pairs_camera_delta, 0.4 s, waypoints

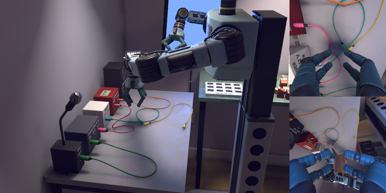R 150 -236 1583, -25 95 -18, 90 16 -40, 23, tips 19 -20 109, 19 20 109, -19 20 109, -19 -20 109. L -47 29 1416, 2 92 40, 98 6 -18, 28, tips 19 22 131, 19 -22 131, -19 -22 131, -19 22 131. Base. Camera 717, -2 -91 -41

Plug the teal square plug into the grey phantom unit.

R: position x=-1 y=+0 z=+0 index index_x=+0 index_y=+0 index_z=+0 middle middle_x=+0 middle_y=+1 middle_z=+0 ring ring_x=+0 ring_y=+0 ring_z=+0 | L: position x=+21 y=+26 z=+30 rotation rx=-0.2 ry=-26.5 rz=-11.9 grip=-1 thumb thumb_x=+0 thumb_y=+1 thumb_z=+0 index index_x=+0 index_y=+0 index_z=+0 middle middle_x=+0 middle_y=-1 middle_z=+0 ring ring_x=+0 ring_y=+0 ring_z=+0 | base forward=+0 left=+0 turn_left=+0.0
